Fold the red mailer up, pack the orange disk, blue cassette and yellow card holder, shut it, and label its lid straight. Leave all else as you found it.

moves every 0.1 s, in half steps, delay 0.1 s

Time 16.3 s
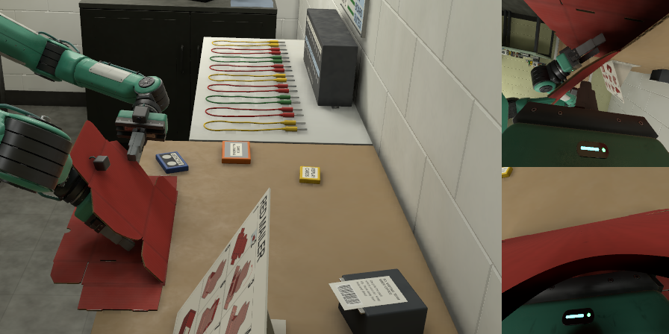C526 R443688560575566503504500400110e420606479 L440657588492532406600502493000e369638693

L595466498
L603474499e577480449
L605488499502498498500
L600502504502488496500
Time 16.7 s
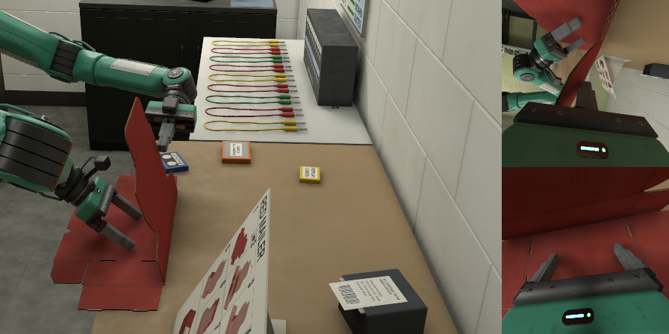C526 R443688560575566503504500400110e420606479 L460652589492532406600503492000e384634682

L593512514501480494500
L579520528499476492500
L565520544501476490500
L544516568501482492500
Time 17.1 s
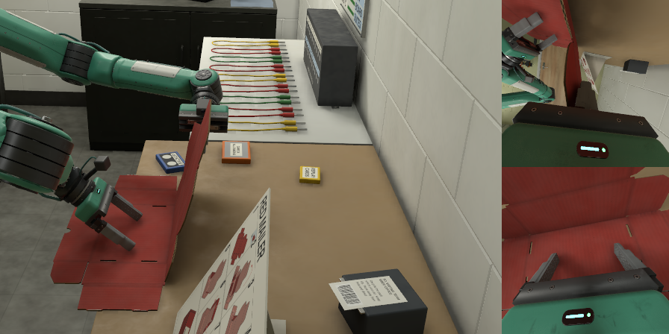C526 R443688560575566503504500400110e420606479 L479655593506532406600499506000e388635677

L526508586500490496500
L506502579e491486523
R497512496 L498498562
L496498534
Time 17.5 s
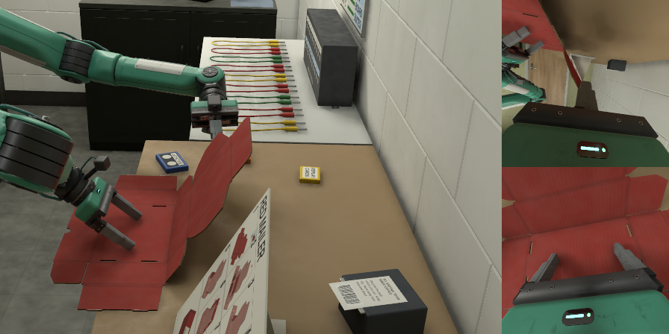C526 R443688560575566503504500400110e420606479 L484657610513532406599496512000e385632682

hold
hold
hold
L498498498
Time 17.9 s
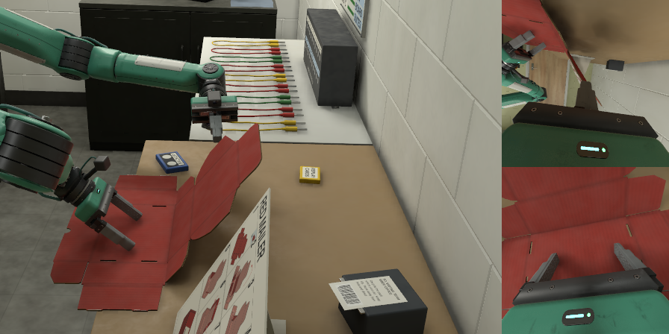C526 R443688560575566503504500400110e420606479 L484657613513532406599496512000e385632683

hold
R499502496499500510500 L484496500500502502500
R501484492497500524500 L460492501500508504500
R508476487497500540500 L429484505500512504500
R515480480497500554500 L400476508501516506500
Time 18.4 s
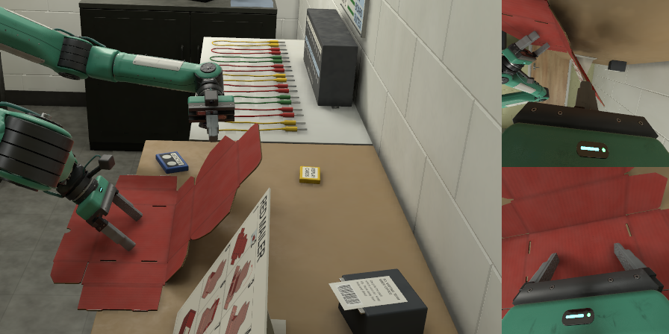C526 R444686559567575502504499400110e420600475 L478656614509532406600498509000e380633688

R520492472499500560500 L384480508506520501500e447486556
R522496470498500562500 L381488501515526490500
R520498470498502562500 L390502494531528476500
R520500472499500558500 L405514488545530459500
